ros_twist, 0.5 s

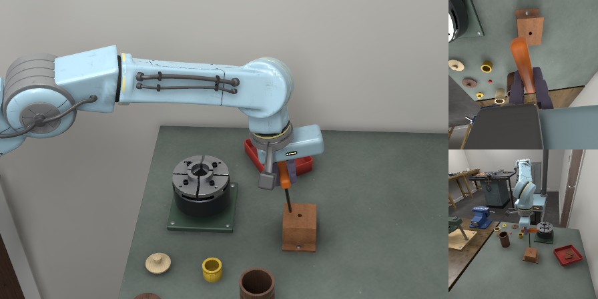R 747 172 172, 13 1 -99, 98 17 13, 15. Camera 784 -719 1058, -10 73 -68, 99 10 -5

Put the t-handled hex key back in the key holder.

twist: {linear: {x: 0.013, y: 0.006, z: -0.008}, angular: {x: 0.02, y: 0.00, z: -0.02}}
gripper: {position: 0.000}
